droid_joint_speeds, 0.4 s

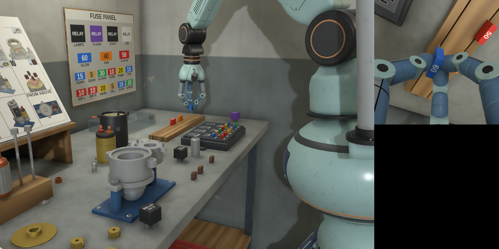R joints 29 37 95 5 40 -33, 457 -259 86, 1 -1 -100, 100 1 1, 3, tips 0 -12 145, 8 6 144, -1 6 145. Torso joints 282. Base. Camera -36 836 329, 41 -88 -26, -91 -42 0

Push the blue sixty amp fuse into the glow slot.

[-0.21, -0.37, 0.77, 0.01, -0.41, 0.17, 0.69, 0.000, 0.000, 0.000, 0.000, 0.000, 0.000, 0.000, 0.000, 0.000, 0.000, 0.000, 0.000, 0.000]
